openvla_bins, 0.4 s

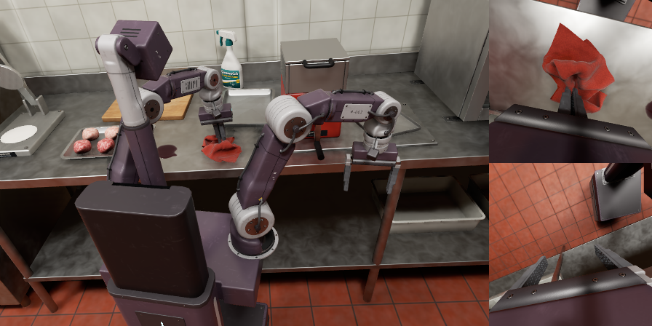R 362 70 1015, 7 80 60, -98 -6 19, 110. L -82 -82 1276, 15 73 67, -99 12 9, 3. Camera 1610, -7 -80 -60

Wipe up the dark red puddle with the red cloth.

128 128 128 128 128 128 255 86 130 130 128 128 128 12
